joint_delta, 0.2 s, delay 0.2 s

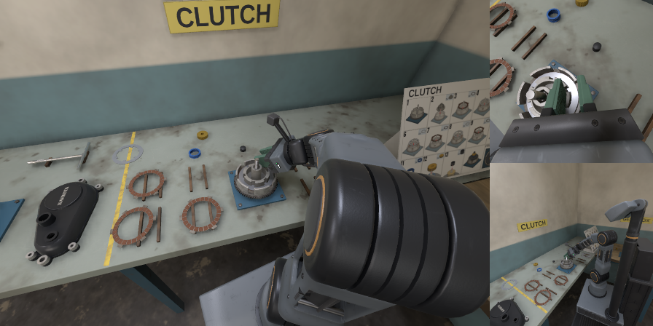R joints 38 -10 136 65 55 64, 401 -91 87, 67 42 -61, 58 -81 7, 23. Torso joints 292. Base. Head -23 46. Camera 14 135 521, 64 -28 -72, -39 -92 0

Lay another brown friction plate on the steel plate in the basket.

R498472471467524562500 B500500500
